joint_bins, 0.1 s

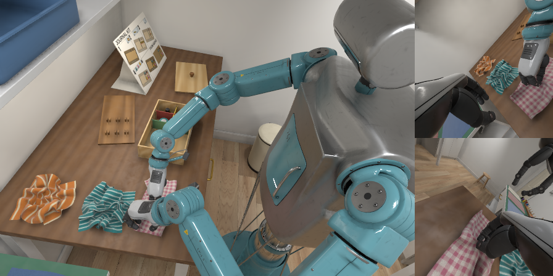R joints 65 10 -98 54 107 -39 -58, 478 8 30, 0 -1 -100, 6 100 -1, 0, tips 16 43 122, 21 56 124, 4 53 123. L joints 34 34 -43 112 24 -78 38, 481 165 154, 0 0 -100, -98 19 0, 28, tips 15 -25 125, 21 -68 125, 4 -68 125. Torso joints 401. Base. Camera 377 501 853, -4 -72 -70, -99 -8 14

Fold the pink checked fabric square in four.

129 129 127 131 127 128 131 0 128 128 128 128 128 128 128 128 128 128 128 128 128 128 128 128 75 128 128 128 128 128 128 128 128 128 128 128 128 128
